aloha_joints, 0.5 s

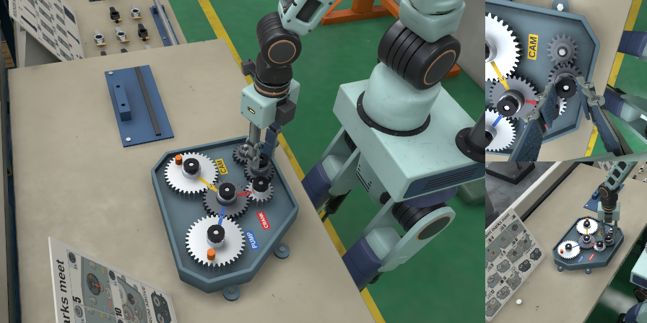R joints -12 9 -20 145 6 26 -127, 299 -32 101, 0 0 -100, -91 -41 1, 33. Torso joints 405. Base. Camera 605 551 828, -27 -60 -75, -94 34 7
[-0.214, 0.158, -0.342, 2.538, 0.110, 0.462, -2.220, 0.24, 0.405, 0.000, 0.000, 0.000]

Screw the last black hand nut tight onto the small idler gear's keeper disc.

[-0.214, 0.158, -0.342, 2.538, 0.110, 0.462, -2.221, 0.13, 0.405, 0.000, 0.000, 0.000]
